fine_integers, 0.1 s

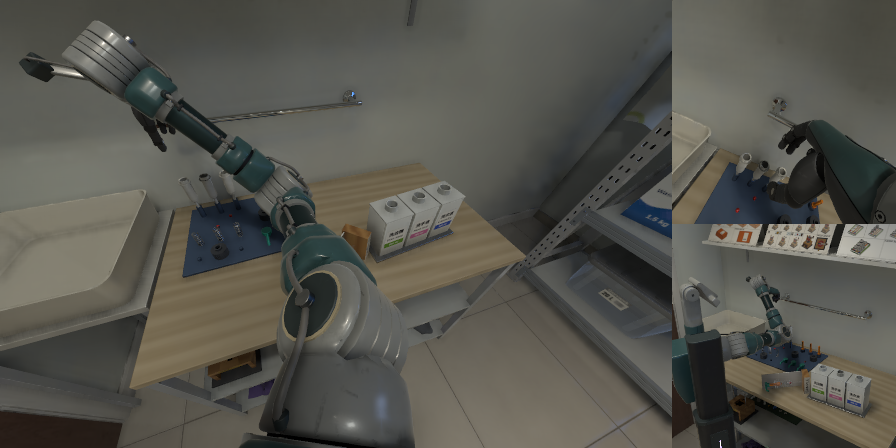R 513 -564 333, 22 -13 -97, 32 -93 20, 50, tips 15 14 124, 24 79 125, 6 79 125, -10 40 67, -22 39 60. Base. Head -84 45. Camera 56 -90 564, 7 -70 -71, -99 -10 0
51324,-56445,33284,29167,5150,3000,4978,1536,1424,12412,2386,7898,12539,600,7906,12490,-980,3973,6653,-2157,3938,6009,0,0,0,-14670,7853

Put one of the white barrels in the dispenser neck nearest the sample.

52194,-55729,33188,29195,5244,3038,4939,1536,1429,12410,2386,7909,12526,603,7825,12489,-984,3972,6654,-2143,3940,6012,-62,104,50,-14665,7854
